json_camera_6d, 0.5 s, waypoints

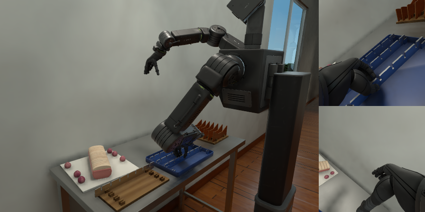R -43 -184 1182, -1 97 22, -73 -16 67, 81, tips 13 -10 103, 18 89 104, 3 90 105, -11 90 102, -24 88 86. L 130 277 1189, 10 94 32, 63 19 -75, 16, tips 13 -25 105, 17 -54 105, 3 -53 105, -11 -54 102, -23 -55 92. Base. Camera 572, 2 -97 -23
{"right": {"position": [-0.043, -0.184, 1.182], "rotation": [-0.688, 0.154, -0.709, -0.725, -0.164, 0.668], "gripper": 0.081, "thumb": [0.013, -0.010, 0.103], "index": [0.018, 0.089, 0.104], "middle": [0.003, 0.090, 0.105], "ring": [-0.011, 0.090, 0.102], "little": [-0.024, 0.088, 0.086]}, "left": {"position": [0.130, 0.277, 1.189], "rotation": [0.768, -0.275, 0.578, 0.633, 0.188, -0.751], "gripper": 0.016, "thumb": [0.013, -0.025, 0.105], "index": [0.017, -0.054, 0.105], "middle": [0.003, -0.053, 0.105], "ring": [-0.011, -0.054, 0.102], "little": [-0.023, -0.055, 0.092]}, "base": [0.000, 0.000, 0.000]}

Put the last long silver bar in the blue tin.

{"right": {"position": [-0.043, -0.184, 1.182], "rotation": [-0.688, 0.153, -0.709, -0.725, -0.165, 0.669], "gripper": 0.081, "thumb": [0.013, -0.010, 0.103], "index": [0.018, 0.089, 0.104], "middle": [0.003, 0.090, 0.105], "ring": [-0.011, 0.090, 0.102], "little": [-0.024, 0.088, 0.086]}, "left": {"position": [0.062, 0.251, 1.126], "rotation": [0.777, -0.251, 0.577, 0.625, 0.212, -0.751], "gripper": 0.017, "thumb": [0.012, -0.024, 0.105], "index": [0.018, -0.054, 0.105], "middle": [0.003, -0.053, 0.105], "ring": [-0.011, -0.054, 0.102], "little": [-0.023, -0.055, 0.092]}, "base": [0.000, 0.000, 0.000]}
